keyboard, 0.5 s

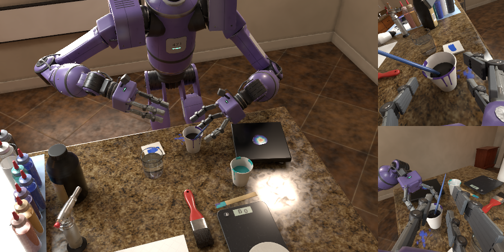R -121 832 1000, 92 29 -25, -33 29 -90, 36. L 25 961 1027, -81 46 -37, -36 11 93, 96. Camera 1042, -2 67 74, 100 3 0

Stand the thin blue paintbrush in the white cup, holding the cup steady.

L> d59 r54 w27
